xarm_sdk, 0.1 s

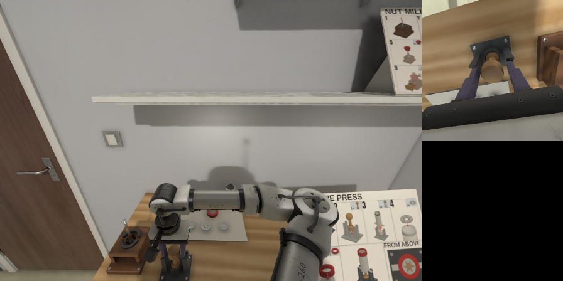R 542 152 94, 0 0 -100, -6 100 0, 53. Base. Camera 262 7 606, 92 7 -38, 8 -100 0
arm.set_servo_cartesian([542.3, 152.1, 94.1, -179.7, 0.0, -176.3])
arm.set_gripper_position(408)
base.move(0.0, 0.0, 0.0)

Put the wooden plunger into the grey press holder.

arm.set_servo_cartesian([542.4, 152.1, 94.5, -179.8, 0.0, -176.3])
arm.set_gripper_position(435)
